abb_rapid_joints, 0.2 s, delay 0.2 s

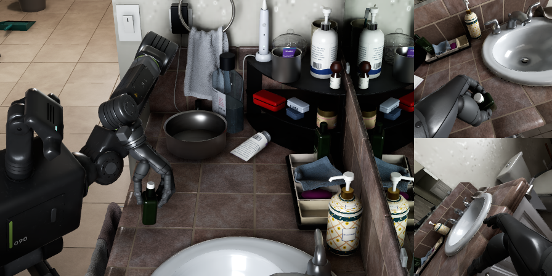R joints 42 42 1 144 -113 65 -81, 459 -109 56, 10 98 -15, 98 -12 -13, 96, tips 15 -12 123, 21 106 124, 4 106 125, -13 107 122, -28 104 102. L joints 30 134 39 137 124 -78 120, 358 203 88, 11 -36 -93, -61 -76 22, 29, tips 16 -24 124, 21 -69 126, 4 -68 125, -13 -66 122, -27 -65 110. Torso joints 79. Camera 1418 -524 1002, -66 56 -51, 66 75 -3
T_ROB_R: MoveAbsJ [42.5,41.5,1.0,143.9,-112.7,64.6,-80.9], vmax, fine, tool0;
T_ROB_R: g_MoveTo 96.0;
T_ROB_R: Set_thumb [15.0,-12.0,123.1];
T_ROB_R: Set_index [21.1,105.6,124.2];
T_ROB_R: Set_middle [4.0,106.3,125.3];
T_ROB_R: Set_ring [-12.5,106.7,121.6];
T_ROB_R: Set_little [-28.1,104.4,102.2];
T_ROB_L: MoveAbsJ [29.6,134.3,39.5,137.4,124.5,-77.7,120.2], vmax, fine, tool0;
T_ROB_L: g_MoveTo 29.4;
T_ROB_L: Set_thumb [15.7,-24.1,124.4];
T_ROB_L: Set_index [20.6,-69.0,125.7];
T_ROB_L: Set_middle [3.9,-68.0,124.9];
T_ROB_L: Set_ring [-12.8,-65.6,122.1];
T_ROB_L: Set_little [-27.5,-65.2,109.5];
Set_torso [79.4];

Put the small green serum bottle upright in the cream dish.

T_ROB_L: MoveAbsJ [37.5,127.1,27.5,131.5,118.5,-91.8,122.5], vmax, fine, tool0;
T_ROB_L: g_MoveTo 14.5;
T_ROB_L: Set_thumb [16.5,-44.1,119.2];
T_ROB_L: Set_index [21.0,-57.1,122.5];
T_ROB_L: Set_middle [4.1,-63.7,123.1];
T_ROB_L: Set_ring [-12.5,-62.1,121.0];
T_ROB_L: Set_little [-27.4,-65.1,109.5];
